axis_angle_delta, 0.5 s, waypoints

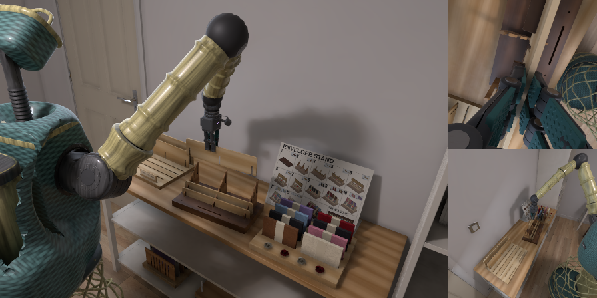R 641 -333 1080, 0 0 -100, -98 18 0, 6. Base. Camera -594 -806 1744, 84 28 -45, 33 -94 3

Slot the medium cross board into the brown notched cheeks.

position: -0.2 -0.4 -13.8; rotation: -0.52 0.40 0.76 0.6; gripper: 0.0
base: 0.0 0.0 0.0
